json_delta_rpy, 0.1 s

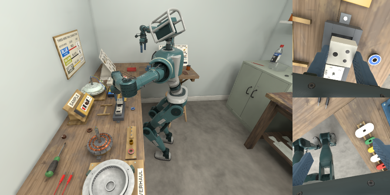R 339 -340 320, 0 0 -100, 0 -100 0, 110. L 345 293 80, -1 0 -100, -94 -34 1, 44. Base. Camera -108 1091 675, 23 -81 -54, -96 -28 0

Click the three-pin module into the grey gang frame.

{"left": {"position": {"x": 1.1, "y": 0.7, "z": -6.2}, "rotation": {"roll": 0.6, "pitch": 1.4, "yaw": 0.3}, "grip": 0.30}}
